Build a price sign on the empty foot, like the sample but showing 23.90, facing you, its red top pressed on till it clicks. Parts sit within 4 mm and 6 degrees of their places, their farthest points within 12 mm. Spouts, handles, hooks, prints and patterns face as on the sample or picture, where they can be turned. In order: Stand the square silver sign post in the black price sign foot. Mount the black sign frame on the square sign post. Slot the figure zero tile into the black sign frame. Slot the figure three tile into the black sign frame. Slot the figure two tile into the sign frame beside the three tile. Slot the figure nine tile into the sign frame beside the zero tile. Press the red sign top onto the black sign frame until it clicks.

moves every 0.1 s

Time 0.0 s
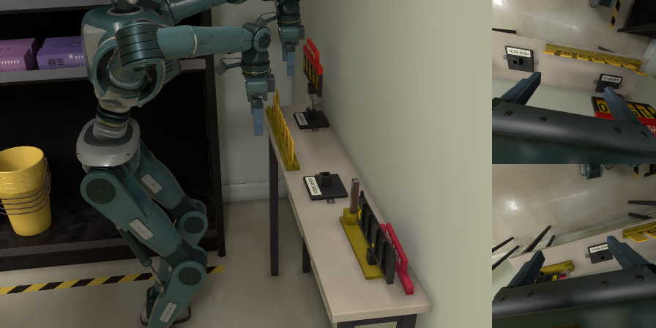C530 R502659577499600500493500600110e446592529 L526655659500600500494500600110e488610724

hold
B500499500
B501495501
B503490501
B505485502
B506481503
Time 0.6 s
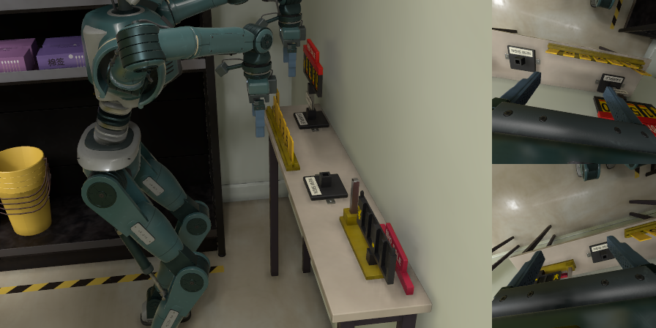C530 R503659574499600500493500600110e447592526 L527655656500600500493500600110e490610721

B507477503
B509473504
B510469504
B510467505
B511465505
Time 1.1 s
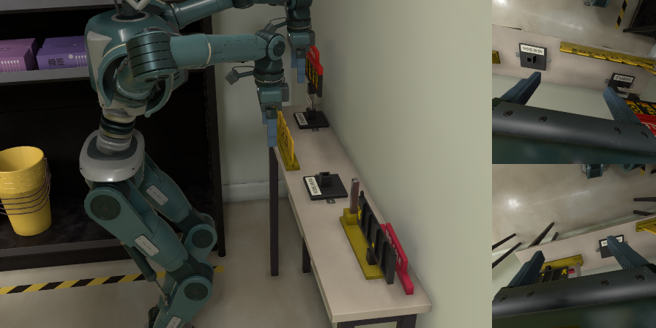C530 R510659561499600500492500600110e455592512 L533655644500600500492500600110e494610708

B512463505
B512462505
B512461505
B512462505
B512462505
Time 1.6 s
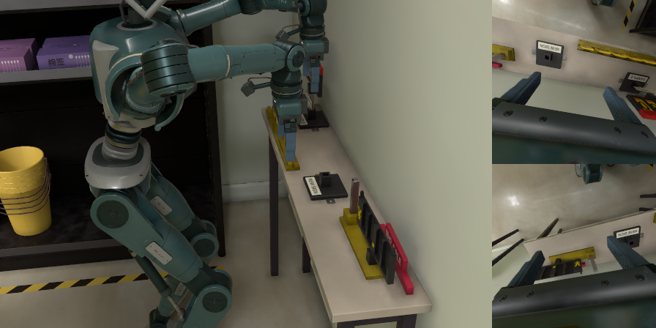C530 R519659543499600500490500599110e465592493 L540655627500600500490500599110e501610690

B511464505
B511466505
B510469505
B509471504
B508475503
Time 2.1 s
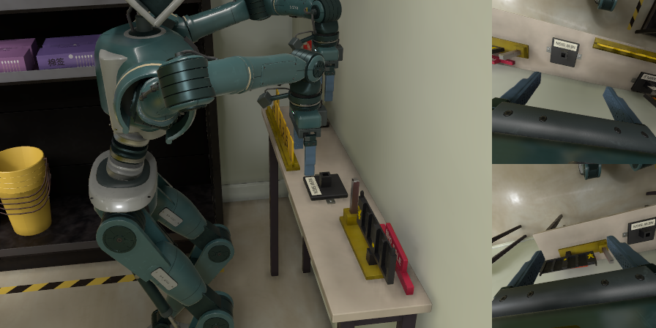C530 R528659528499600500488500599110e475592477 L547655612500600500488500599110e507610675

B507479503
B505483502
B503488502
B502493501
hold
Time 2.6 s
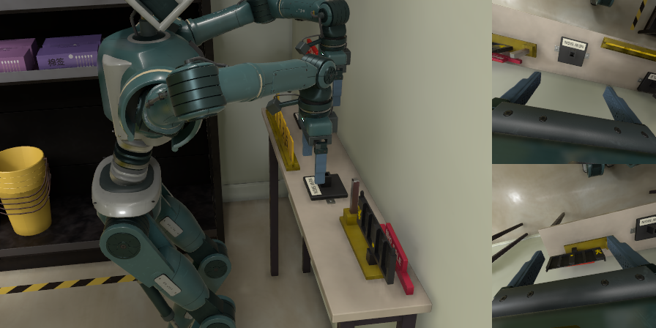C530 R532659521499600500487500599110e479592470 L551655605500600500487500599110e509610667

hold
hold
hold
hold
hold
R500499495501504500460 L498503503500496500460
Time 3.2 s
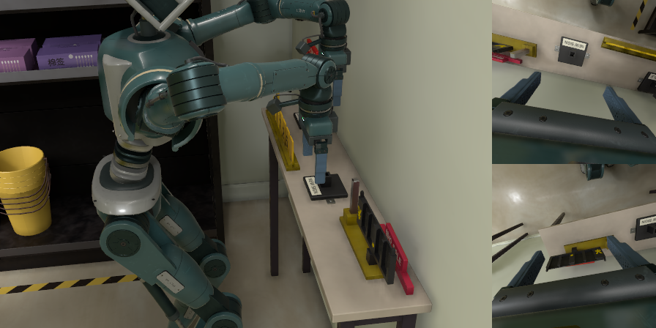C530 R532659521499600500487500599110e479592470 L551655605500600500488500599110e509610667

R500499490502509499460 L496506507500490500460
R500498484502514499460 L493510510500485500460
R500498481502517499460 L492511512500483500460
R500498480503518499460 L491512513500481500460
R499500480504519499460 L491512514500480500460
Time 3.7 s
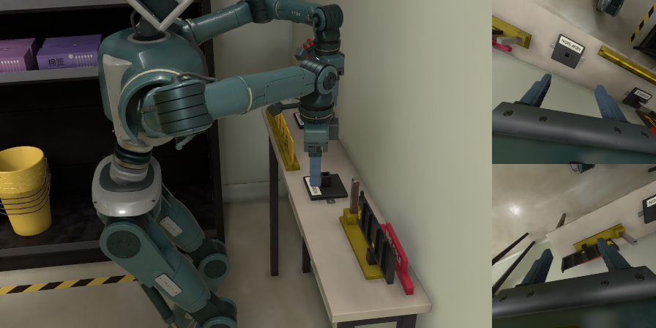C530 R532658513501600504512496599074e473598464 L547660610500600500462500593072e508611674

R499501481504519499460 L491513514500480500460
R499502483505519500467 L491513514500481500460
R499503486505518501500 L491513514500481500460
R499505487506518501500 L491512513500481500464
R498507489506518502500 L491512513500481500500
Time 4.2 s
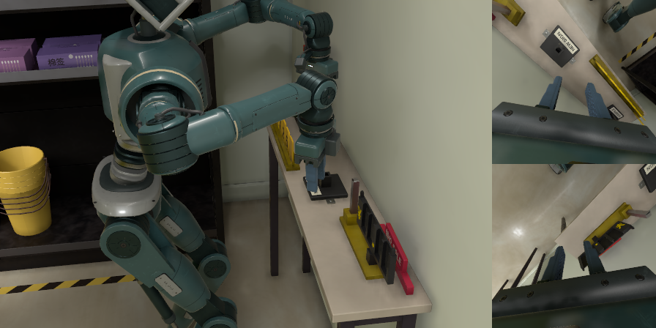C530 R532660505504599513544487589032e466612458 L542666617500600500432500574037e504614683

R499508492506518502500 L491512514500480500500
R500509496506517503500 L491513514500480500500
R501510499507517504500e507552499 L491514514500481500500e496503507
R502512502508517505500e505536501 L492515514500481500500e491502515
R503513506508517506500e501517501 L492516514499480500500
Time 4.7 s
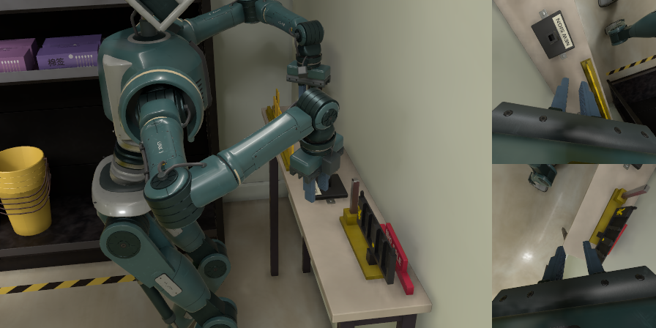C530 R532665503503597524571481568032e467635456 L537673624500600500411500545019e500616690

R506511512507516506500e504506501 L491519514499480500500
R509512518507516507500e515515505 L490523514500481500500
R512511526506515509500e528535512 L491525514500482500500
R515509534504515510500e540543520 L491527515500482501500
R518504542500514510500e550533527 L491529515500481500500
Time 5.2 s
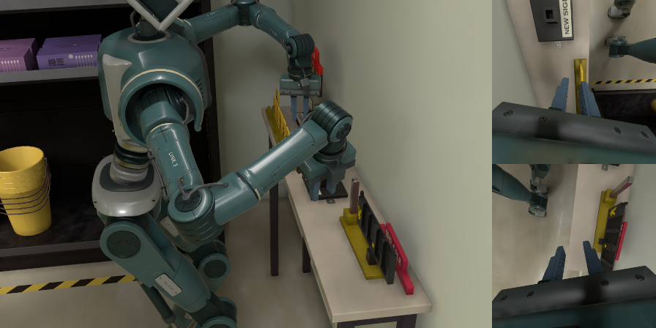C530 R537670514498594534589487543032e478648461 L532685632500600500401500512019e495620697

R520498547495513509500e556519532 L490530515500481500500
R520491544490512506500e556508535 L492524511500485500500
R518487537486512504500e550496533 L495518508500490500500
R515485528485511501500e540480525 L497509504500495500500
R513484520485510498500e530470518 L499503502
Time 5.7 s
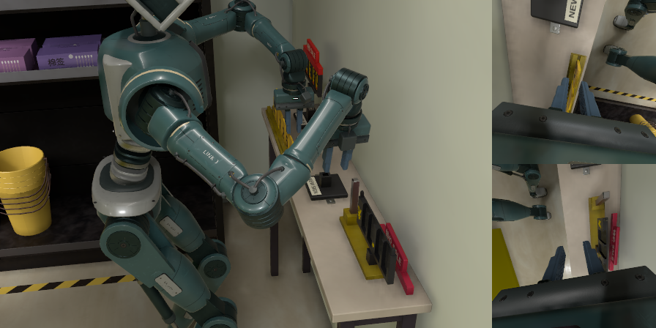C530 R546666535494598516597502523032e505649479 L529696637500600500401500488019e492625701

R515493520486509497500e526475519 L500500500
R518505525488508497500e525486524
R520522530493505498500
R521533533
R520539533
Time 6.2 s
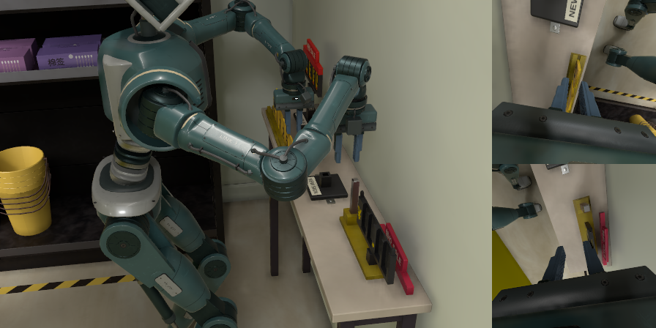C530 R555672549499600500599501511032e516645491 L529696637500600500401500488019e492625701

R519538532e512506522
R515531526e510498517
R511521518e507498512
R506512509
R502505503
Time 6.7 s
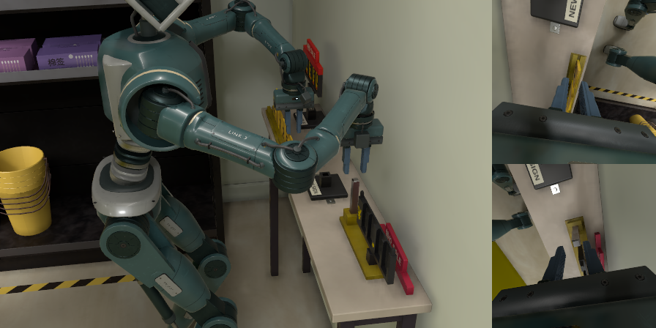C530 R562685561499600500599501511032e521646500 L529697637500600500401500489019e492626701

hold
hold
R501509499500499499500 L497508500
R502519497 L495516499
R502531497500499500500 L496519499
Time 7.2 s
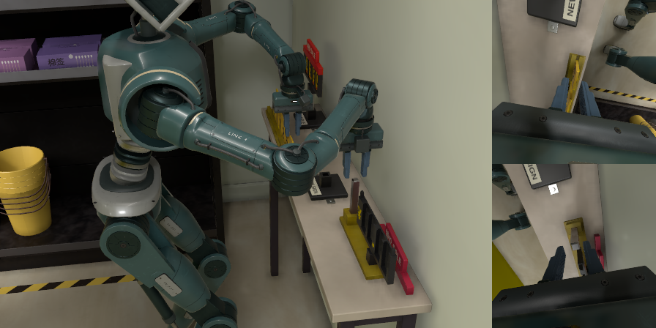C530 R562689561500600500599500512032e520648500 L528700637500600500401500489019e492627701

R501536499 L499517499
R500540500 L500510500
R500537500
R500530500 L500500500
R500520500
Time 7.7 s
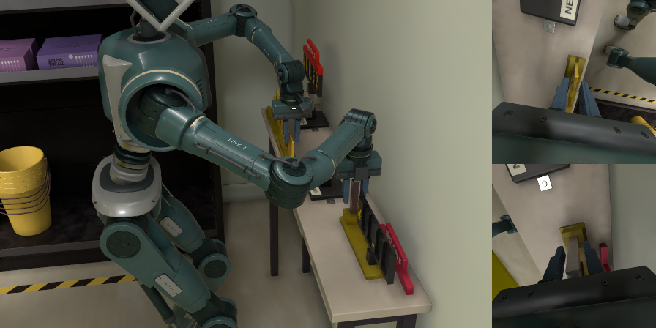C530 R563708560500600500599500513032e518655500 L527704637500600500401500489019e492629701

R500511500
hold
hold
R500499500500500500468 L500500500500500500480
hold
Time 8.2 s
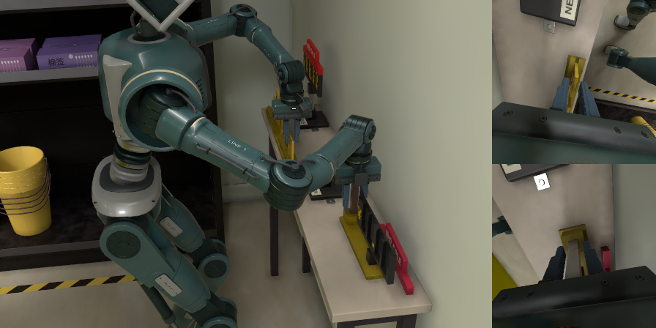C530 R563710560500600500599500513027e518656500 L527704637500600500401500489013e493629701

hold
hold
hold
hold
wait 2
R500487500 L500487500
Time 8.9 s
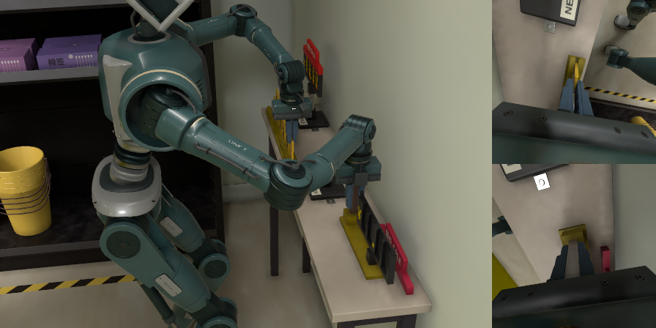C530 R563710560500600500599500513015e518656500 L527704637500600500401500489004e493629701

R499473502 L500473500500498500500
R497462510 L499462500500488500500
R493462522 L499458500500477500500
R489474538 L500462502500467500500e495480503
R485491550 L500470504499460500500e494482503
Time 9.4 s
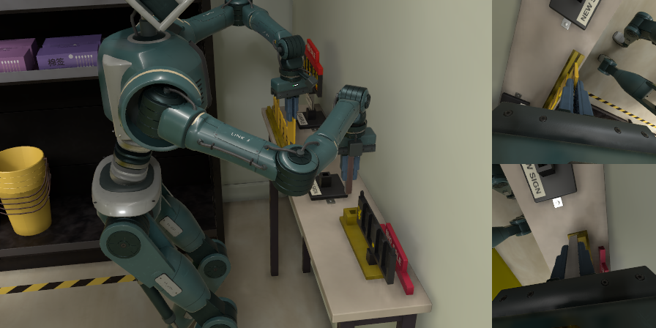C530 R559695572500600500599500513015e522650505 L527685637500600500412500453004e490621702

R482501556 L500475506499457500500
R483502555 L500476507500457500500
R485503552500500500500 L501476509500456501500
R488506548 L501477511500456501500
R492509538 L501478513500457500500
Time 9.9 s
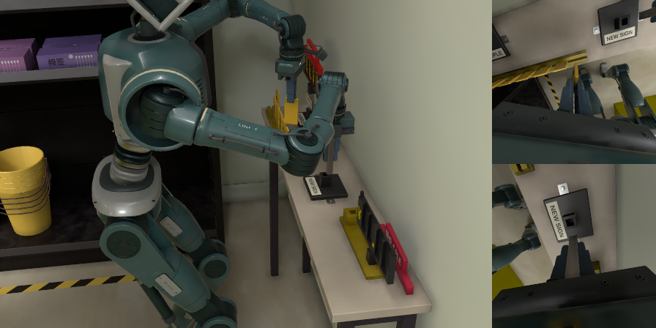C530 R551696596500600500599500513015e526652526 L528674641500600500464500407004e486615705

R495510527 L500479514500457500500e489489506
R498507513 L500479514500457500500e488487506
L500479515500456500500e488489506
L501479515500456500500e489490505
L501479515500456500500e489491505
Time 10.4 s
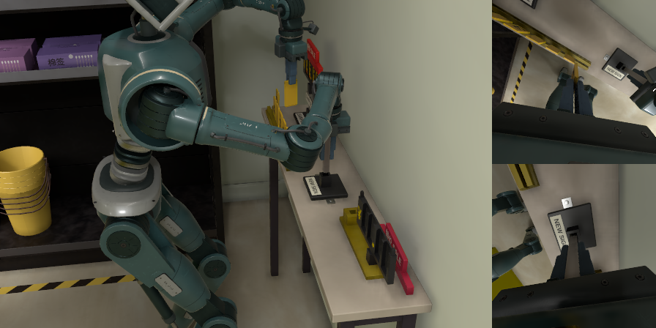C530 R550699603500600500599500513015e526653533 L528661650500600500547500412004e480610708

L501480515500457500500e489490504
L500480515500457501500
L500479515500457501500
L500479515500457500500
L500479515500457500500
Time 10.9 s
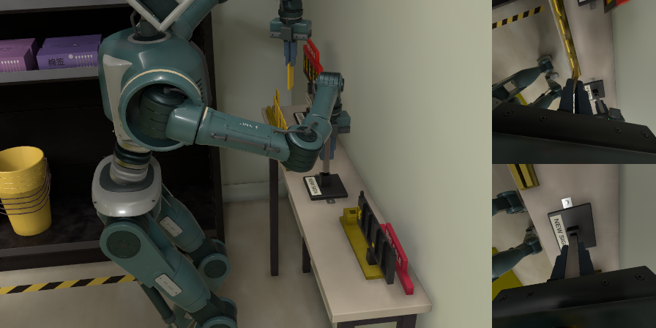C530 R550699603500600500599500513015e526653532 L528650658500600500596500471004e475605710

L500479515500459500500
L501480515500469500500
L501482513500480500500
L500489508500491501500
L500496503500497500500
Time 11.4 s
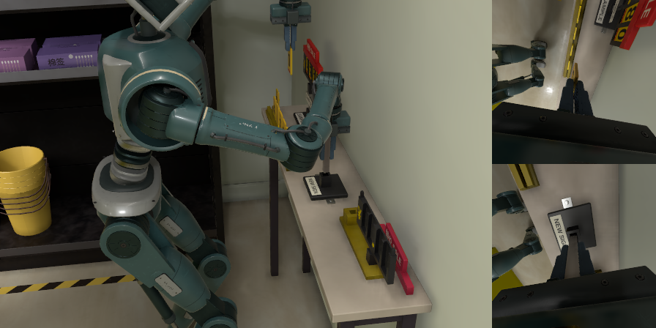C530 R550699603500600500599500513015e526653532 L528642664499600500599501512004e471603711

hold
hold
R500501501
R500504501
R499506501
R499508500
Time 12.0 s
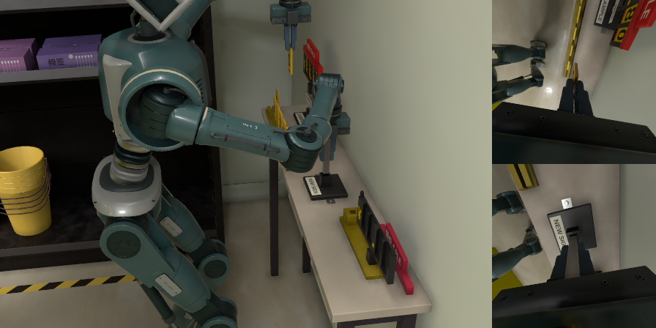C530 R550700604500600500599500513015e526654533 L528642664500600500599500512004e471603711

R500511500
R500514499
R500516499
R500519499
R500519499
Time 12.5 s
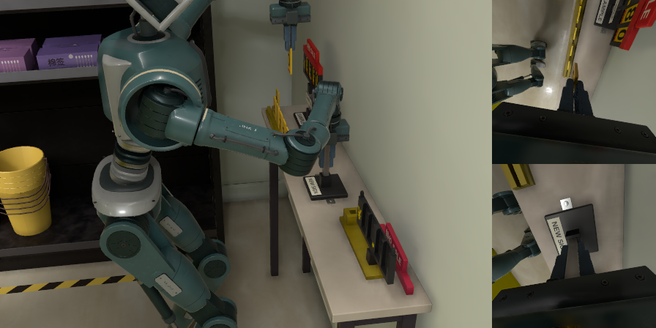C530 R549706604500600500599500513015e525656533 L528642664500600500599500512004e471603711

R500518499
R500513499
hold
hold
R500502500
R500501500500499500510
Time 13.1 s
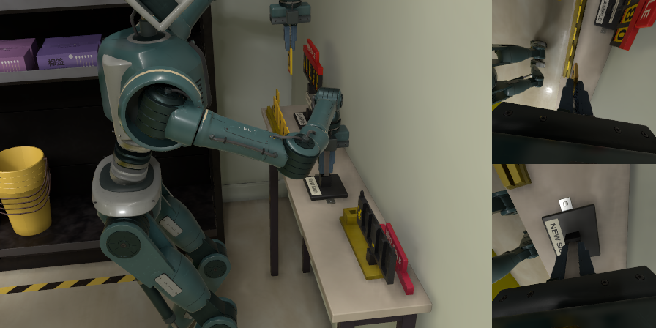C530 R550710604500600500599500513015e525658533 L528642664500600500599500512004e471603711

R500500500500499500509
hold
hold
R500498498500500500506
R501492490
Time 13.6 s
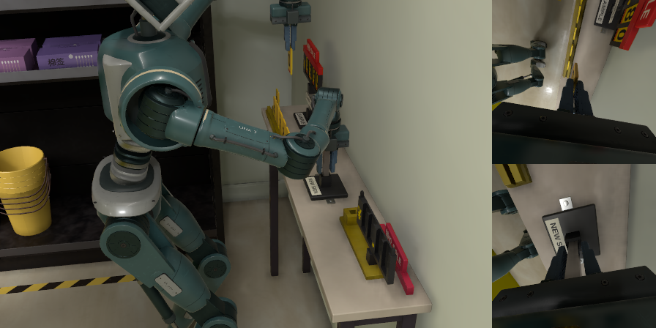C530 R549709603500600500599500514030e525658532 L528642664500600500599500512004e471603711

R503483480
R506475468
R508472459e499490466
R512473453e496490462
R514476451
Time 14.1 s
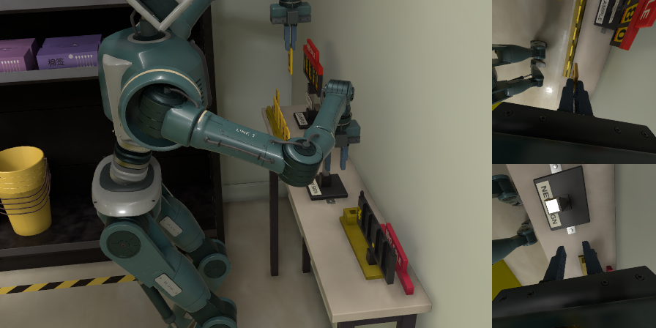C530 R554697584500600501599500514030e525653517 L528642664500600500599500512004e471603711

R516477451
R516478451
R515480450
R513484447
R512489446
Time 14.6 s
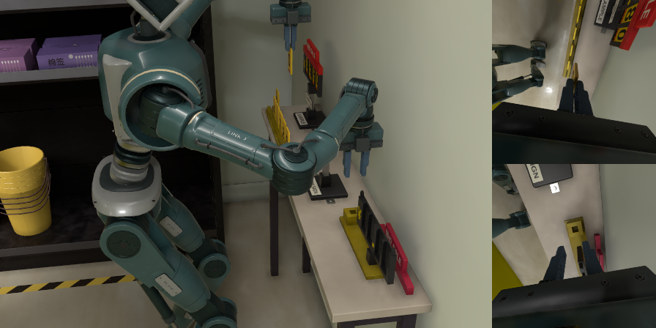C530 R563686557500600500599500514030e520646499 L528642664500600500599500512004e471603711

R510494445
R508499445
R507502444
R506504444
R506504448
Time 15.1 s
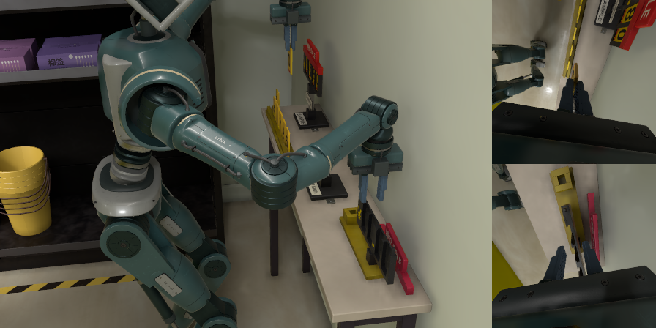C530 R567687528500600500599500514030e510643483 L528642664500600500599500512004e471603711

R505503459
R503503472
R501502485
hold
hold
hold
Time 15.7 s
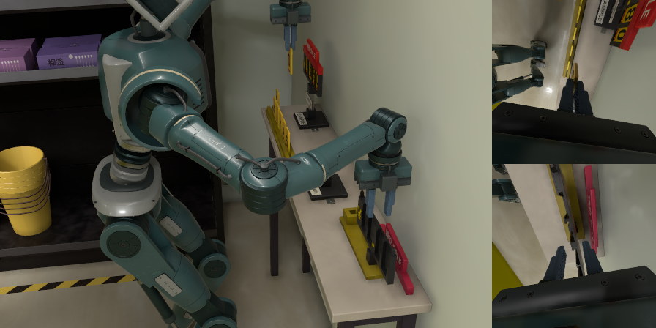C530 R569688518500600500599500514030e506643478 L528642664500600500599500512004e471603711

hold
R500509500
R499519500499501500500
R499530499
R499537499
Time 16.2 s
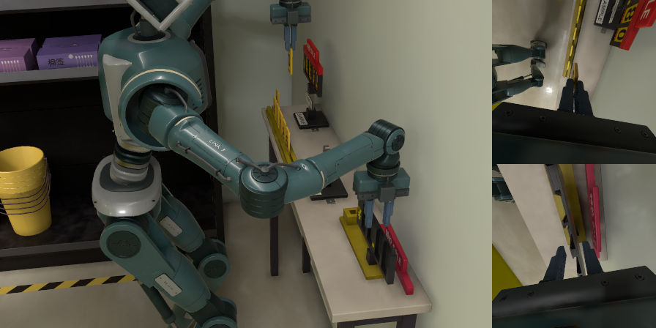C530 R568696518500600499599500513030e505645478 L528642664500600500599500512004e471603711

R500539499
R500537500
R500529500
R500521500
R500510500
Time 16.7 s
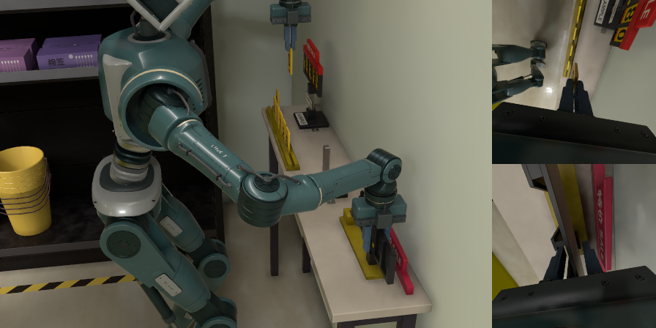C530 R568711518500600500599501513030e505651479 L528642664500600500599500512004e471603711

R500503500
hold
R500499500500500500470
R500500500
R500500500
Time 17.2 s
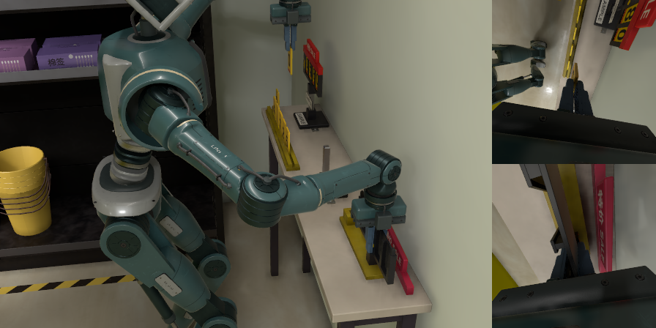C530 R568712518500600500599500513013e505651479 L528642664500600500599500512004e471603711

hold
hold
hold
R500487500
R500472501
R498457507
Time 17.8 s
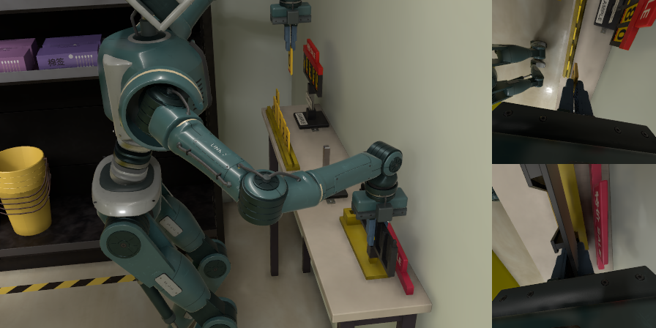C530 R568705518500600499599500513013e505649479 L528642664500600500599500512004e471603711

R495451515
R491457530
R487467542
R484473549
R484473550
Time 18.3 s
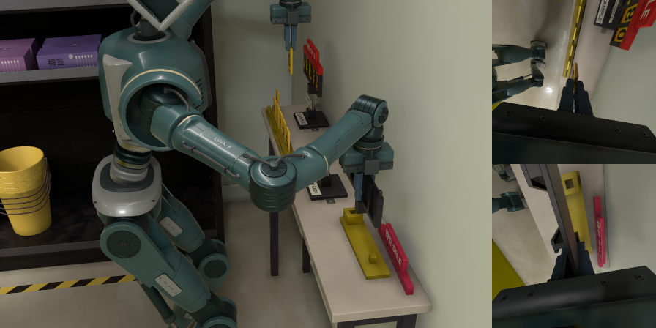C530 R562686537500600499599500513013e510644483 L528642664500600500599500512004e471603711

R484474550e518491519
R484476551501500500500e520484522
R485478552e521479525
R486482554e521479529
R489487555e521481535
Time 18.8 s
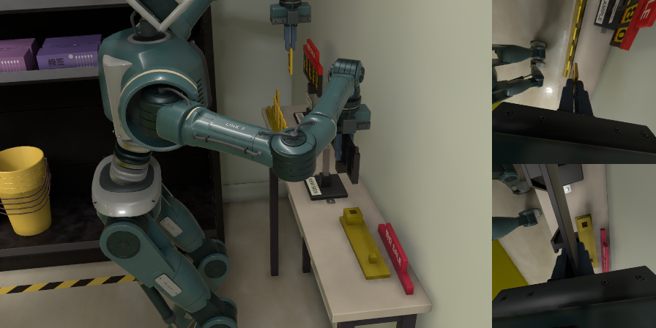C530 R553675564500600499599500513013e520636496 L528642664500600500599500512004e471603711

R491490556e520486540
R492494557e518493544
R493498557501499500500e515495545
R494501556e512497547
R494502552
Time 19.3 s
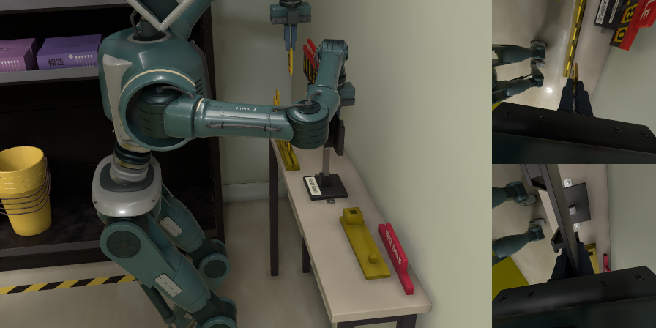C530 R549674593500600500599500513013e529632519 L528642664500600500599500512004e471603711

R495507540
R497511526
R499509512
hold
hold
hold
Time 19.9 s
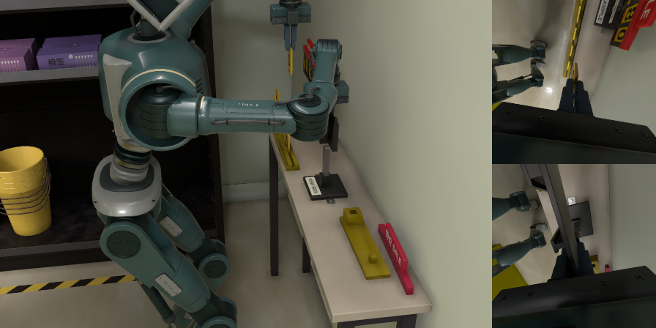C530 R547677603500600500599500513013e530633530 L528642664500600500599500512004e471603711

R505504499
R509509498499501500500
R507511498
R502510500
R500513500
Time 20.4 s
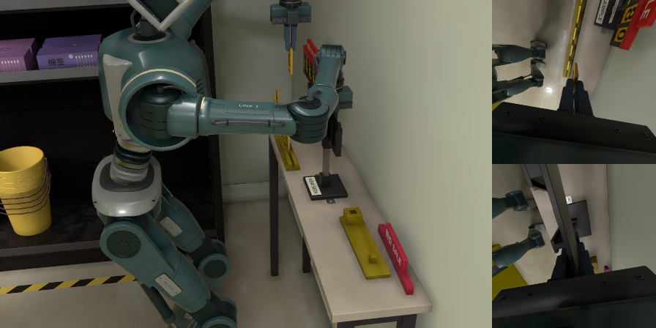C530 R550681602500600499599500513013e530635531 L528642664500600500599500512004e471603711

R500517499
R500521499
R500521499
R500515499
hold
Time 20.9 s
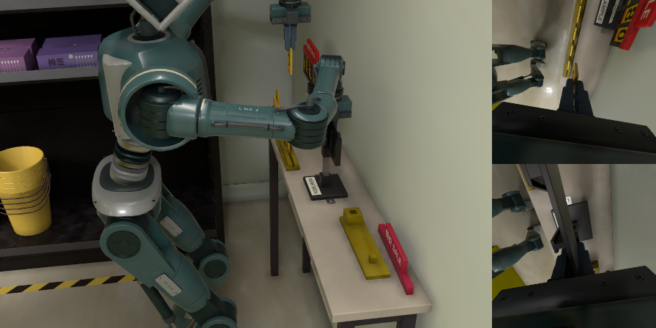C530 R550688602500600500599500513013e529638530 L528642664500600500599500512004e471603711

hold
hold
R500512499
R500517499
hold
R500518498
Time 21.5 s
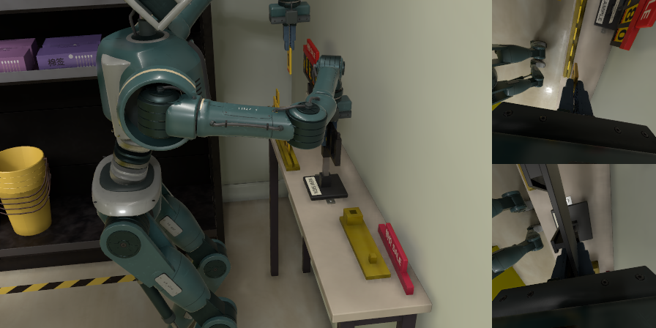C530 R550688603500600500599500513013e529638531 L527642664500600500599500512004e471602711

hold
hold
R500526498
R500532498
R500534498
R503502501500500500500
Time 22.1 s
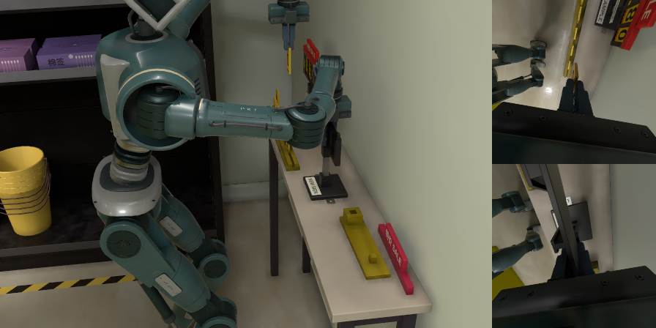C530 R550688603501600500599499513013e529638531 L527642663500600500599500512004e471602711

hold
hold
hold
R501502500 L500500500
R501504500
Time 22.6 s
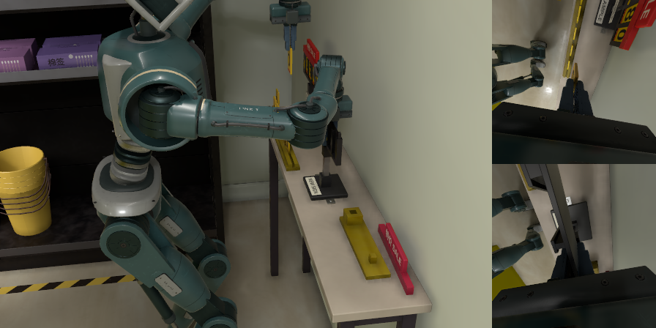C530 R550688603500600499599500513013e529638531 L528642664500600500599500512004e471603711

R501511499
R500519499
R500527498
R500533498
R501534498
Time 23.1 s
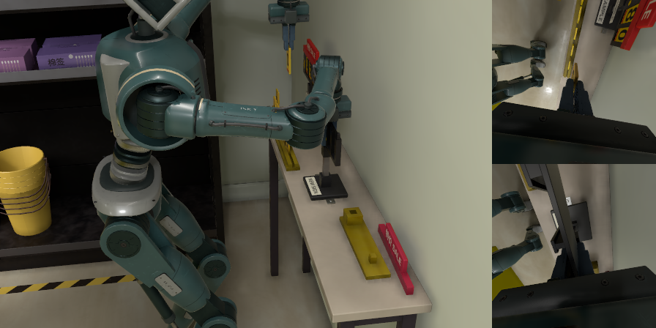C530 R550688603501600500599499513013e529638531 L527642663500600500599499512004e471602711

R503502501
hold
hold
R501502500
hold
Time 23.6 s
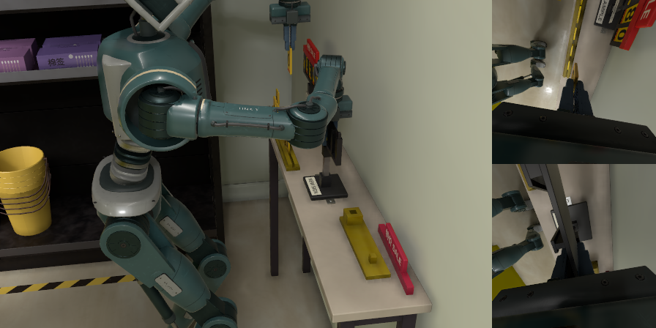C530 R550688603500600499599500513013e529638531 L528642664500600500599500512004e471603711

R502502500501500499500
R500500499
R498500498
R498505498
R499510499
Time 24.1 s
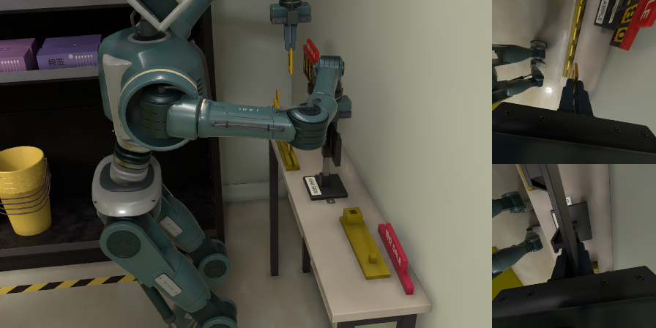C530 R550688602501600501599499513013e529638530 L528642664500600500599500512004e471603711

R500511499
R500511499
hold
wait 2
R500506499
R500502499499500501510
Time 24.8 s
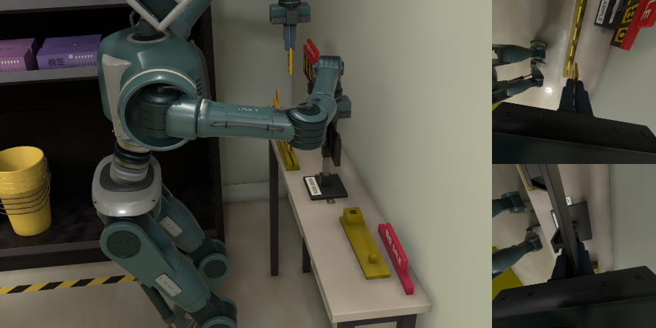C530 R550688602501600501599499513013e529638530 L528642664500600500599500512004e471603711

R500501499499500501508
hold
hold
R500498499500500500520
R501490493
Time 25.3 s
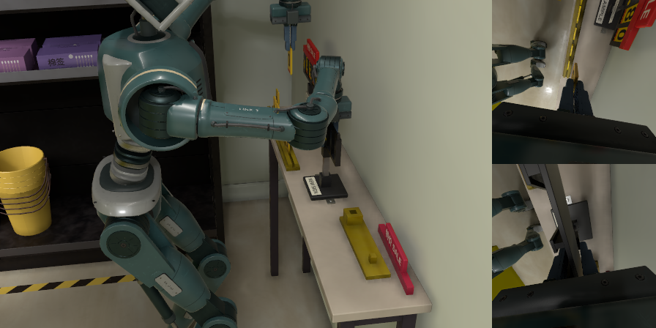C530 R550688602501600500599499513024e529638530 L528642664500600500599500512004e471603711

R501480485 L500500498
R502473472 L502500488
R504473461 L505501476
R506482451 L509501462
R506491447 L510500452
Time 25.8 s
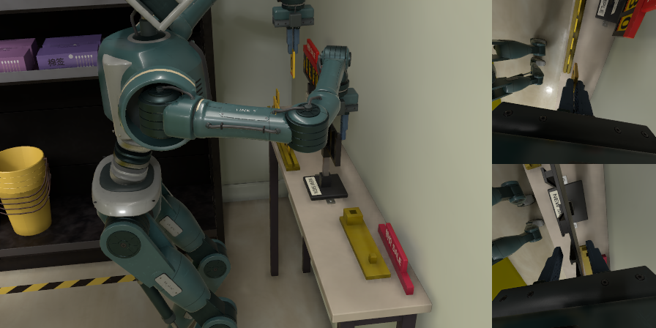C530 R552676586501600500599499513041e528633515 L530642655500600500599500512004e477600706

R505496445 L511501448
R506498445 L511501447
R510503447500500499500 L511501448e527487464
R514510449500501497500 L511500447
R520520455500501495500 L511500448
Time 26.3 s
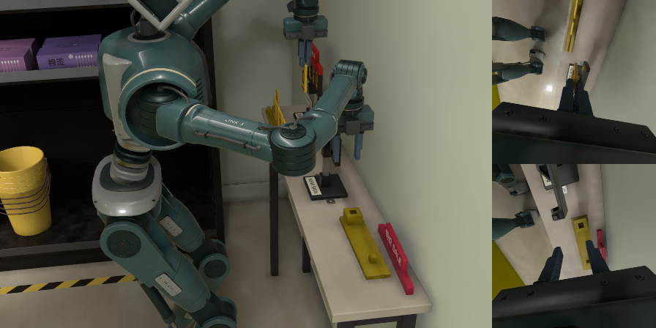C530 R557677558503600500599497512041e519633493 L536643627500600500599500512004e492594688

R525529463500502493500 L511501448
R529534468500502492500 L511501448
R530536470501501492500 L511501448
R530537471501501491500 L511501448
R528534473501502491500 L512502449
